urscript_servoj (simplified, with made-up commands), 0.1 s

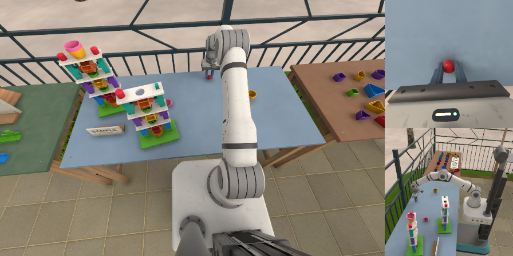R joints 2 60 64 0 56 -5, 754 -26 25, 0 0 -100, -6 100 0, 25. Torso joints 410. Base. Camera -10 145 704, 49 -4 -87, -8 -100 0
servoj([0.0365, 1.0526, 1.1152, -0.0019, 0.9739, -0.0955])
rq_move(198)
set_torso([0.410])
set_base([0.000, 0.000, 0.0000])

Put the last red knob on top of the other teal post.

servoj([0.0268, 0.9762, 1.1680, -0.0019, 0.9982, -0.0858])
rq_move(221)
